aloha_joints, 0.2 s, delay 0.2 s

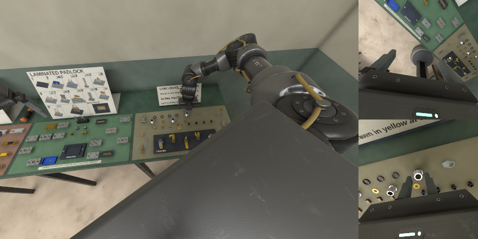R joints 76 44 -116 87 -54 -8 -18, 485 -377 40, 0 0 -100, -49 -87 0, 32. L joints 124 25 -121 96 -72 29 158, 549 228 406, 0 0 -100, 0 -100 0, 110. Torso joints 916. Head -36 58. Camera 106 -40 745, 43 -31 -85, -58 -81 0
[2.161, 0.431, -2.108, 1.677, -1.249, 0.500, 2.752, 1.00, 1.325, 0.776, -2.018, 1.525, -0.944, -0.147, -0.321, 0.29, 0.916, -0.624, 1.007]

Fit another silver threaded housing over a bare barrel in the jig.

[2.161, 0.432, -2.108, 1.677, -1.249, 0.500, 2.752, 1.00, 1.289, 0.757, -2.020, 1.480, -0.913, -0.148, -0.342, 0.29, 0.916, -0.622, 1.007]
